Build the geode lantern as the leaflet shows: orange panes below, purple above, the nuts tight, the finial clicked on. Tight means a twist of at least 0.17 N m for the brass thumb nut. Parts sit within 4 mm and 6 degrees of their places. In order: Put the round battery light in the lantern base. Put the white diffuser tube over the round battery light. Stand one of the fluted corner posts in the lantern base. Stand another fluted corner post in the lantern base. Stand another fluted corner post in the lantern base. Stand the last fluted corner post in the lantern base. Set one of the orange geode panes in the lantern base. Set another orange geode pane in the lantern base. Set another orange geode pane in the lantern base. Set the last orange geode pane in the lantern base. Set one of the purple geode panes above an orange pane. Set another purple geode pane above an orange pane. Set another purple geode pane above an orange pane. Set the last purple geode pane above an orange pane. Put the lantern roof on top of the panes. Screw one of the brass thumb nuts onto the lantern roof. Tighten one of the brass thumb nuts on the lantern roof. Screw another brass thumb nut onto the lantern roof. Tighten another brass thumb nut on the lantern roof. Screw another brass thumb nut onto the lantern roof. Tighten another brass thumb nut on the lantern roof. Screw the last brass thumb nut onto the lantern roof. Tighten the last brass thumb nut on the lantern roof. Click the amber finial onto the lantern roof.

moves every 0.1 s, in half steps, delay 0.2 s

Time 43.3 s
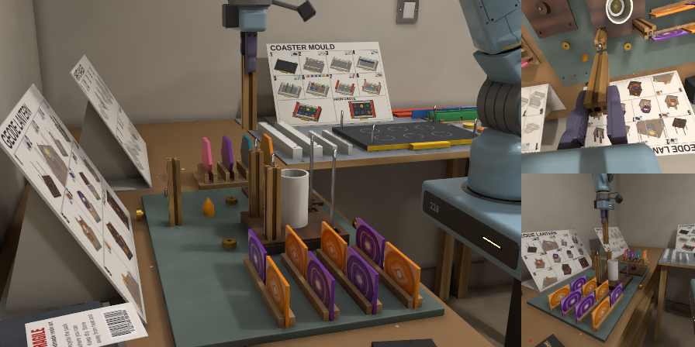C516 R501525484499600500527500404021e581452499

R603494450
R577502461
R544520477
R518524488
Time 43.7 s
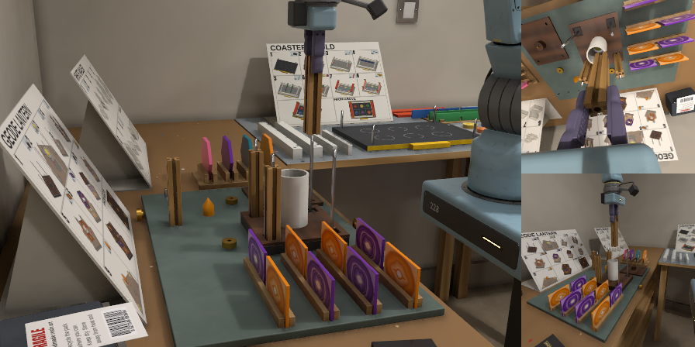C516 R525524473499600500527500404021e597446502

R506512496
hold
hold
hold
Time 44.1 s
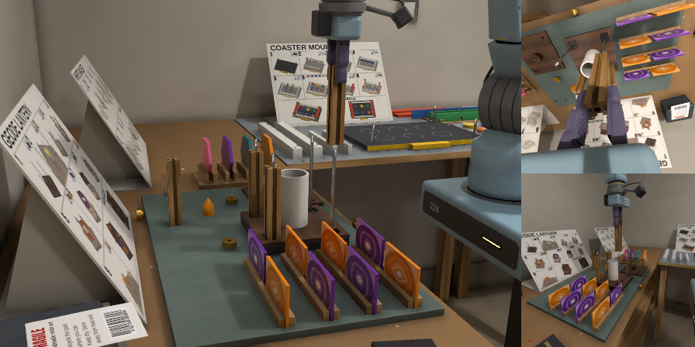C516 R529528471499600500527500404021e598446502

R498506500
R498514500
R500516500
R500514500
R500508500
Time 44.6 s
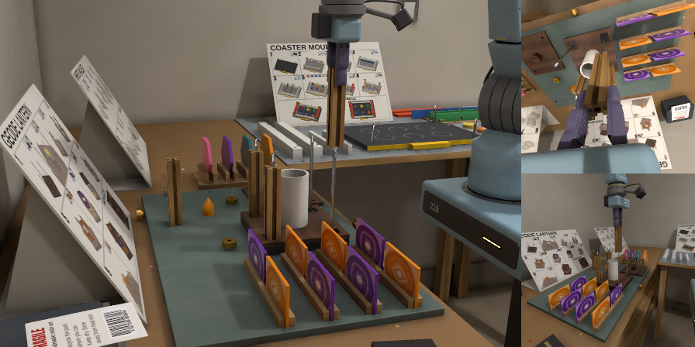C516 R529530470499600500527500404021e597446502

hold
hold
R500524500
R500552498
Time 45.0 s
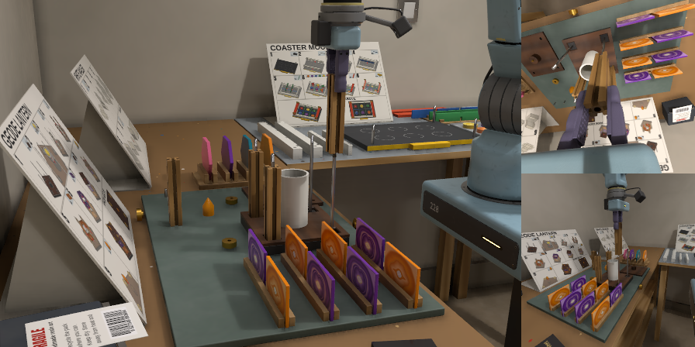C516 R529531470499600500527500404021e596446501

R500570498
R500578500
R500582500
R500582500e464520467
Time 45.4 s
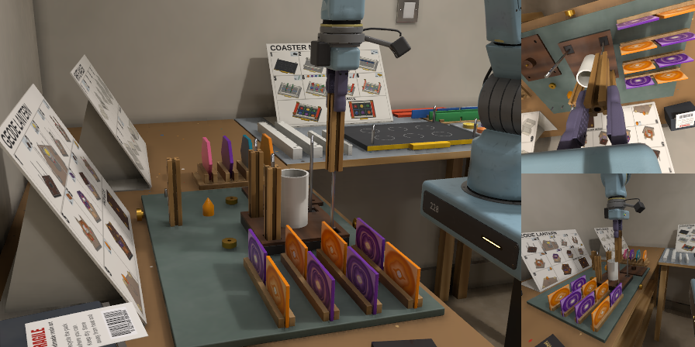C516 R529543470499600500527500404021e590449497

R500576500
R500568500
R500550500
R500530500
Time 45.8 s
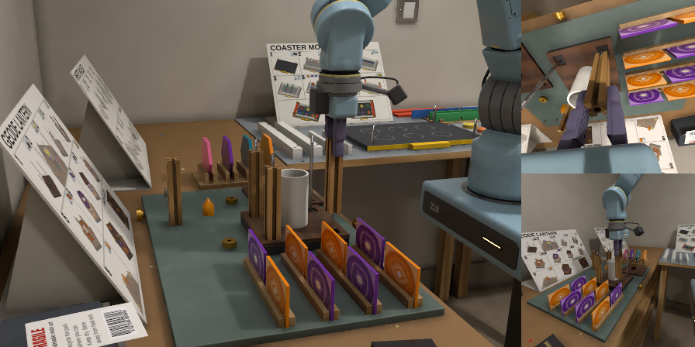C516 R529561470500600500527500404021e582453491

R500512500
R500504500
hold
hold
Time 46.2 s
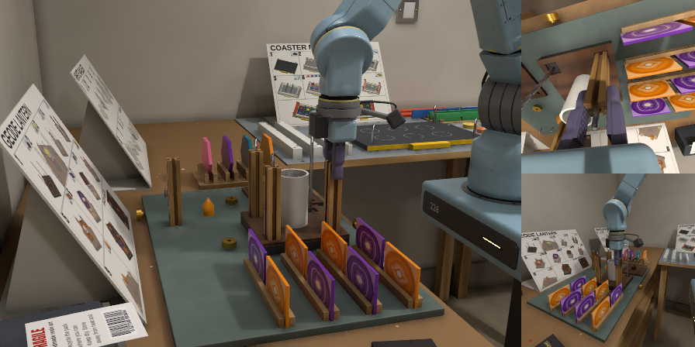C516 R529566470499600500527500404021e580455489

R500500500500500500514
R500500500500500500513
hold
hold
hold
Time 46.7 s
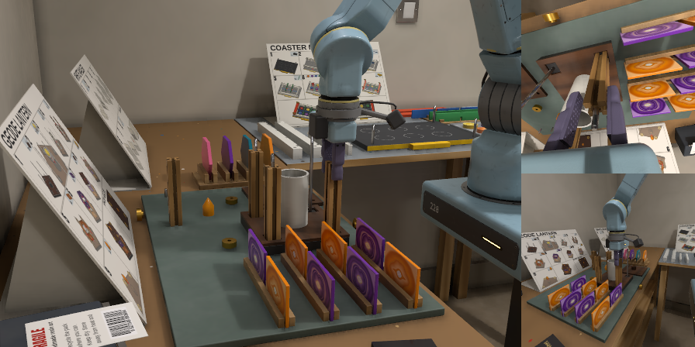C516 R529566470499600500527500404034e580455489

hold
R502474498
R502446496
R500418500
R490402502
